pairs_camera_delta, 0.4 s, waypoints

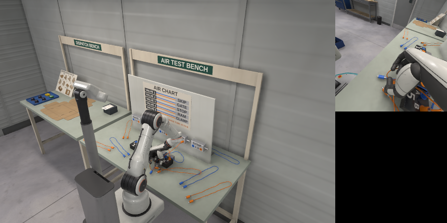R -108 405 1739, -18 97 15, -85 -23 48, 14, tips 25 42 155, 25 92 157, 9 61 105, -14 57 93, -30 55 85. Base. Camera 2063, -2 -89 -46

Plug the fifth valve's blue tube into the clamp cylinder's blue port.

position x=-10 y=+20 z=-11 rotation rx=+0.1 ry=-1.6 rz=-1.0 thumb thumb_x=-1 thumb_y=+0 thumb_z=+0 index index_x=+0 index_y=+0 index_z=+0 middle middle_x=+0 middle_y=+0 middle_z=+0 ring ring_x=+0 ring_y=+0 ring_z=+0 little little_x=+0 little_y=+0 little_z=+0 | base forward=+0 left=+0 turn_left=+0.0
